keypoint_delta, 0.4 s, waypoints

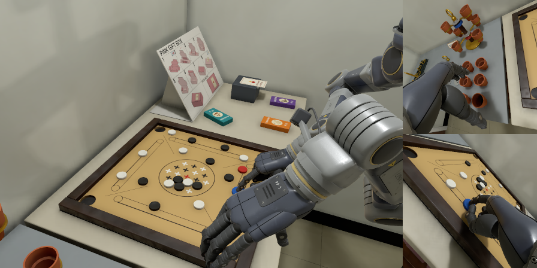R 196 595 638, -16 99 0, -99 -16 3, 0, tips 33 78 95, 29 110 121, 5 41 64, -10 37 59, -22 37 54. L 87 387 295, 0 100 0, 99 0 15, 96, tips 15 12 123, 21 -106 124, 4 -106 125, -13 -107 122, -28 -104 102. Base. Camera 614, 3 54 84, 100 -5 0

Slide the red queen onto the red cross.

R500486525500500499500500499t500501500i499499501m500500501r500500500l500500500 L500500500499500500499500500 B500500500
